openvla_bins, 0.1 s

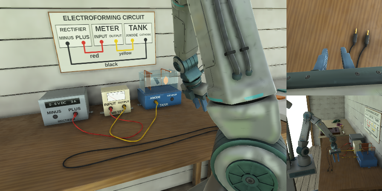R 248 48 684, 43 76 48, 50 24 -83, 30. Base. Camera 347, -5 -95 -31

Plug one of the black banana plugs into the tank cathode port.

135 130 122 128 140 132 70 128 128 128
